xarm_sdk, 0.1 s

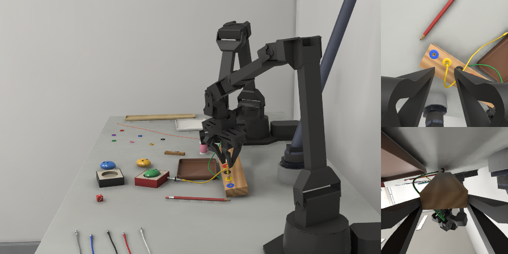R 190 -98 75, -2 98 -18, -99 1 14, 60. L 205 96 93, -15 -20 -97, 50 -86 10, 31. Camera 333 1450 527, -2 -97 -24, -100 3 -2
right.set_servo_cartesian([190.0, -97.9, 75.0, 141.9, 77.0, -127.9])
right.set_gripper_position(770)
left.set_servo_cartesian([204.5, 96.3, 92.8, 174.1, 13.5, 28.9])
left.set_gripper_position(393)

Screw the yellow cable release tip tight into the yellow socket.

right.set_servo_cartesian([189.9, -97.8, 75.0, 141.7, 77.0, -128.0])
right.set_gripper_position(712)
left.set_servo_cartesian([205.7, 97.9, 98.6, 175.6, 13.8, 33.8])
